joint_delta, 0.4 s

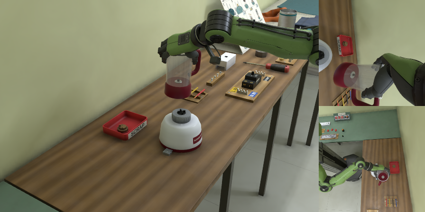R joints -5 42 115 -67 -5, 480 -441 236, 13 -69 -71, 98 18 1, 75, tips 18 4 125, 20 94 125, 4 94 125, -13 91 121. Torso joints 850. Base. Camera 220 592 656, 27 -83 -48, -95 -30 0

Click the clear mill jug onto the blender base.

R437444626495407485t500561480i500462496m500480498r501490500 B500500500
